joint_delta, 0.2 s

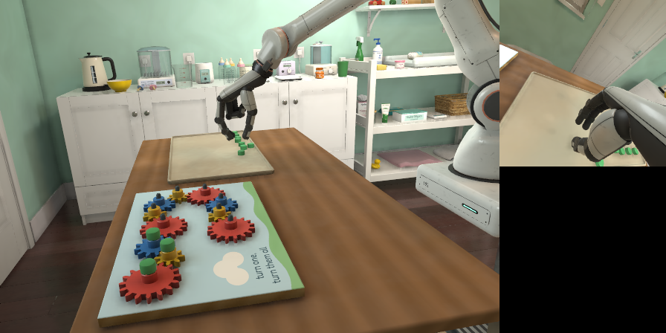R joints 34 21 97 7 31 -29, 643 -337 83, 0 1 -100, 91 -40 -1, 26, tips 21 42 177, 34 90 178, 9 90 178, -14 57 94, -31 55 84. Torso joints 358. Base. Camera 797 786 348, -15 -94 -31, -98 18 -5

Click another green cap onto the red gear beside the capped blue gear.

R518518506516472491499t500500500r500500500l500500500 B500500500
